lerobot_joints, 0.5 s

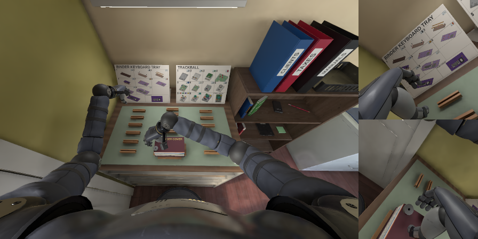R joints 39 6 -67 92 49 -72 -21, 394 126 108, 0 -10 -100, 2 99 -10, 48, tips 15 15 124, 21 78 125, 4 79 125, -12 79 121, -27 81 109. L joints 31 21 -4 79 23 -62 -1, 680 339 169, 17 0 -99, -98 1 -17, 48, tips 15 -15 124, 24 -78 126, 6 -78 126, -10 -40 66, -21 -39 59. Torso joints 864. Base. Head 0 54. Camera 123 0 715, 58 0 -81, 0 -100 0
{"right_j1.pos": 39.5, "right_j2.pos": 6.0, "right_j3.pos": -66.6, "right_j4.pos": 91.8, "right_j5.pos": 49.4, "right_j6.pos": -72.1, "right_j7.pos": -20.5, "right_grip.pos": 50, "right_thumb_x.pos": 15.3, "right_thumb_y.pos": 15.4, "right_thumb_z.pos": 124.1, "right_index_x.pos": 20.9, "right_index_y.pos": 78.2, "right_index_z.pos": 125.3, "right_middle_x.pos": 3.9, "right_middle_y.pos": 78.6, "right_middle_z.pos": 125.4, "right_ring_x.pos": -12.2, "right_ring_y.pos": 78.8, "right_ring_z.pos": 121.3, "right_little_x.pos": -27.4, "right_little_y.pos": 80.9, "right_little_z.pos": 109.1, "left_j1.pos": 30.9, "left_j2.pos": 21.4, "left_j3.pos": -3.7, "left_j4.pos": 78.6, "left_j5.pos": 22.6, "left_j6.pos": -62.0, "left_j7.pos": -1.4, "left_grip.pos": 50, "left_thumb_x.pos": 15.3, "left_thumb_y.pos": -15.0, "left_thumb_z.pos": 124.3, "left_index_x.pos": 23.8, "left_index_y.pos": -78.2, "left_index_z.pos": 125.5, "left_middle_x.pos": 5.8, "left_middle_y.pos": -78.5, "left_middle_z.pos": 125.7, "left_ring_x.pos": -9.5, "left_ring_y.pos": -40.2, "left_ring_z.pos": 65.7, "left_little_x.pos": -21.4, "left_little_y.pos": -39.1, "left_little_z.pos": 59.4, "t1.pos": 864.1, "forward.pos": 0.0, "left.pos": 0.0, "turn_left.pos": 0.0, "pan.pos": 0.1, "tilt.pos": 54.4}

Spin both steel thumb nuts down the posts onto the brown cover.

{"right_j1.pos": 37.3, "right_j2.pos": 9.7, "right_j3.pos": -67.5, "right_j4.pos": 98.5, "right_j5.pos": 48.2, "right_j6.pos": -73.0, "right_j7.pos": -17.7, "right_grip.pos": 50, "right_thumb_x.pos": 15.3, "right_thumb_y.pos": 16.2, "right_thumb_z.pos": 124.2, "right_index_x.pos": 21.0, "right_index_y.pos": 78.6, "right_index_z.pos": 125.1, "right_middle_x.pos": 4.2, "right_middle_y.pos": 77.9, "right_middle_z.pos": 124.9, "right_ring_x.pos": -12.2, "right_ring_y.pos": 78.5, "right_ring_z.pos": 122.1, "right_little_x.pos": -27.4, "right_little_y.pos": 81.1, "right_little_z.pos": 109.2, "left_j1.pos": 31.3, "left_j2.pos": 21.3, "left_j3.pos": -3.9, "left_j4.pos": 77.7, "left_j5.pos": 22.6, "left_j6.pos": -61.6, "left_j7.pos": -1.6, "left_grip.pos": 51, "left_thumb_x.pos": 14.9, "left_thumb_y.pos": -14.5, "left_thumb_z.pos": 124.6, "left_index_x.pos": 23.8, "left_index_y.pos": -77.8, "left_index_z.pos": 125.3, "left_middle_x.pos": 5.8, "left_middle_y.pos": -78.3, "left_middle_z.pos": 125.7, "left_ring_x.pos": -9.6, "left_ring_y.pos": -40.1, "left_ring_z.pos": 65.7, "left_little_x.pos": -21.1, "left_little_y.pos": -38.3, "left_little_z.pos": 58.6, "t1.pos": 864.1, "forward.pos": 0.0, "left.pos": 0.0, "turn_left.pos": 0.0, "pan.pos": 0.1, "tilt.pos": 54.4}
